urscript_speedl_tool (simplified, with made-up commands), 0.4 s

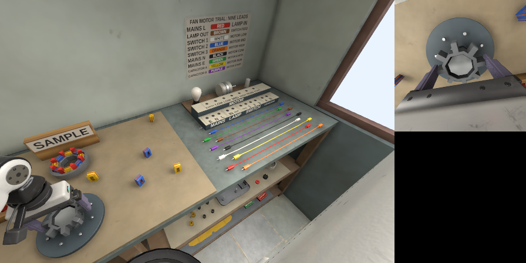R -377 490 176, -2 100 2, -87 0 -50, 104. Base. Head -30 43. Camera 553, 0 68 74, 100 0 0

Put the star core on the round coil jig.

speedl(in_tool([0.000, 0.002, 0.035, 0.00, -0.01, 0.00]), a=5)
rq_move(35)
set_base([0.000, 0.000, 0.000])
set_head([0.00, 0.00])
